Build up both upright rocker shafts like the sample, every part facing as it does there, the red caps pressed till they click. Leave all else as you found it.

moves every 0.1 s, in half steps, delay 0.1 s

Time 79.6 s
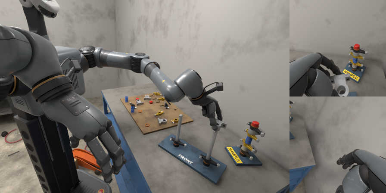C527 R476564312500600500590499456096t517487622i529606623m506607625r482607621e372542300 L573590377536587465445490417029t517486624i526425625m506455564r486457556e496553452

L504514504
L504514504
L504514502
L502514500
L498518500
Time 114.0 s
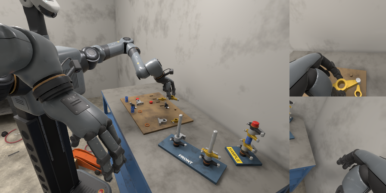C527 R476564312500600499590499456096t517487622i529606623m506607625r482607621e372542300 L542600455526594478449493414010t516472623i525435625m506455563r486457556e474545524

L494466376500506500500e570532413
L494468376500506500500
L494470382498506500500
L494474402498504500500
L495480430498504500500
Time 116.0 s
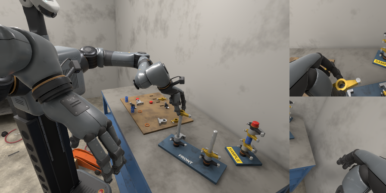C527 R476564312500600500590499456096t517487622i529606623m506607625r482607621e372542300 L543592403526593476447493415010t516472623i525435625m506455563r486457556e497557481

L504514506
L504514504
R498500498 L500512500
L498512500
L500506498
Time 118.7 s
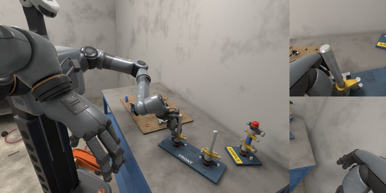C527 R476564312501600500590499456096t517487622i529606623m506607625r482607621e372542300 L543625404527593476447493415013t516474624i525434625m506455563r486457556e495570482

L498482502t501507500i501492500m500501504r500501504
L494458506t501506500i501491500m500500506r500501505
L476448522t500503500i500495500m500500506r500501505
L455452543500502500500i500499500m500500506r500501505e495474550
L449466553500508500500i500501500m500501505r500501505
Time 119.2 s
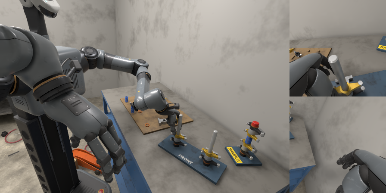C527 R476564312500600500590500456096t517487622i529606623m506607625r482607621e372542300 L541619406526593476448492415023t517480624i526426625m506455569r487458561e495568484

L457478555500518500500m500501504r500501504
L479492550502532500500
L499500542502544500500m500500501r500500501
L509504528500542502500
L510502522500536502500
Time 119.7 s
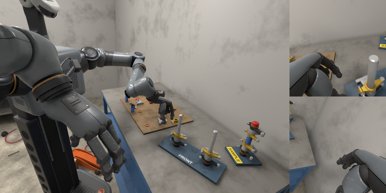C527 R476564312500600500590499456096t517487622i529606623m506607625r482607621e372542300 L533614419520594471430493429022t517480624i526427625m506457574r487460566e489561504

L510504526500544500500e465462557
L513508534498558500500
L509508544498568500500
L501508550498574500500
L489508552498576500500
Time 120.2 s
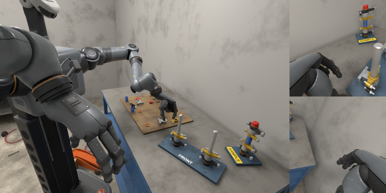C527 R476564312500600500590499456096t517487622i529606623m506607625r482607621e372543300 L535616427504594466405493470022t517480624i526427625m506456575r487460566e478551521

L479508552498576500500
L473508549500568500500
L469508545500560500500
L467508543498556500500
L467506541498554498500
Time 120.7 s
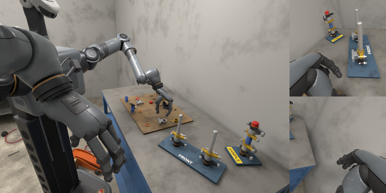C527 R476564312500600500590499456096t517487622i529606623m506607625r482607621e372543300 L529618441482594471406492534022t517480624i526427625m506456575r487460566e463537531

L465506539500550498500
L463506537502550500500
L459508537502556500500
L455508541502560500500
L449508545500566502500
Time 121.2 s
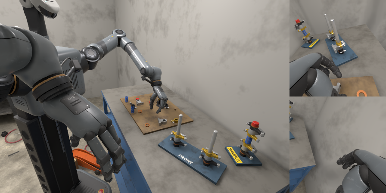C527 R476564312500600500590499456096t517487622i529606623m506607625r482607621e372543300 L518621452471594482434493575022t517480624i526427625m506456575r487460566e458532532

L441510549500574502500
L435510553500578502500
L433512555502580502500
L433512553502578502500
L437510551502576502500
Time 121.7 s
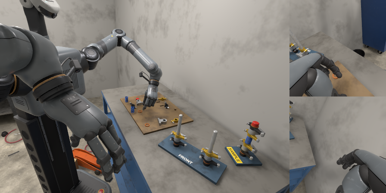C527 R476564312500600500590499456096t517487622i529606623m506607625r482607621e372543300 L503623466467594504494494600022t517480624i526427625m506456575r487460566e458532532

L447508545502564502500
L461508533502546502500
L476504520502526502500
L490502508502512502500
hold
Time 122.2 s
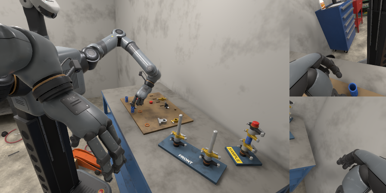C527 R476564312500600500590499456096t517487622i529606623m506607625r482607621e372543300 L491625477473594519541494591022t517480624i526427625m506456575r487460566e458532532

L500500500
hold
L492510504
L482524508
L476534510
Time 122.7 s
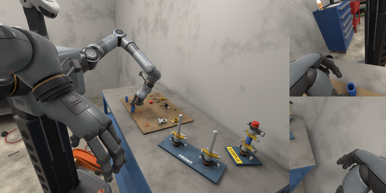C527 R476564312500600500590499456096t517487622i529606623m506607625r482607621e372543300 L490626477472594520543493590022t517480624i526427625m506456575r487460566e458532532

L478538510
L486536506
L494532502
L500520500
L500508500
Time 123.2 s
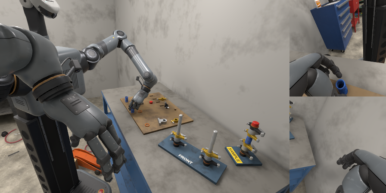C527 R476564312500600500590499456096t517487622i529606623m506607625r482607621e372543300 L486635479472594520543493590022t517480624i526427625m506456575r487460566e459534532

hold
R498500500
hold
Lt500495500i499504500
hold
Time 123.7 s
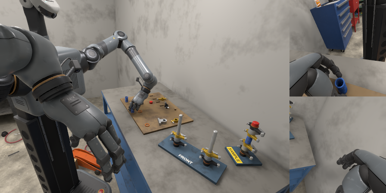C527 R476564312501600500590499456096t517487622i529606623m506607625r482607621e372543300 L486636479472594520543493590022t517480624i526427625m506456575r487460566e460535532

Li499505500
Lt500496500i500505500
Lt500496500i500505500
Lt500496500i500505500
Lt500496500i500505500
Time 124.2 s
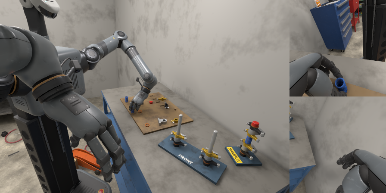C527 R476564312500600500590499456096t517487622i529606623m506607625r482607621e372543300 L486636479472594520543493590012t517474624i525434625m506456575r487460566e460535532

Lt500496500i500505500
Lt501498499i500503499
Lt501494498i500506498m500500498r500500498
Lt501490497i499509496m500500497r500500497
Lm500500497
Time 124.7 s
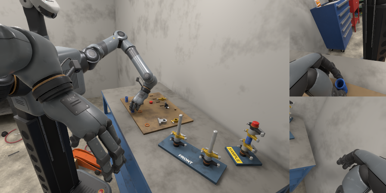C527 R476564312500600500590499456096t517487622i529606623m506607625r482607621e372543300 L486636479472594520543493590008t517472623i525437625m506456574r487460566e460535532

L500490500t502490498i499510497m500500497r500500497
L500476500m500500497r500500497
L506450494500494500500m500500497r500500497
L514426484500488500500m500500497r500500497
L533418465500472500500
